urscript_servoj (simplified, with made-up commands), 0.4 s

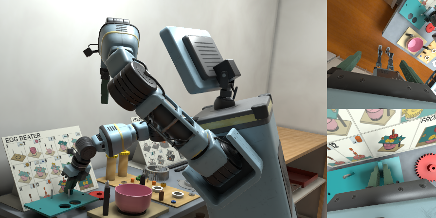R joints 104 15 -106 54 74 -62 67, 692 -177 879, 36 -13 -93, -33 -94 0, 12. L joints 152 31 -89 87 -53 113 -116, 407 161 1332, 0 0 -100, 0 -100 0, 110. Torso joints 463. Base. Camera -104 1510 1544, 24 -96 -16, -96 -26 9
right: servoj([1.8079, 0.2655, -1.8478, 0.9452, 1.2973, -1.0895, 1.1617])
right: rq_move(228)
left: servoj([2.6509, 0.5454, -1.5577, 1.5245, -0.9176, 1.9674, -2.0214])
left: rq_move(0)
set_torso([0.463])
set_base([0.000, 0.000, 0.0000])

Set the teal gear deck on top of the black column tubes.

right: servoj([1.9627, 0.4225, -1.8181, 1.2431, 1.3259, -1.2285, 1.2442])
right: rq_move(255)
left: servoj([2.6508, 0.5467, -1.5574, 1.5278, -0.9166, 1.9663, -2.0196])
set_base([0.000, 0.000, -0.0002])
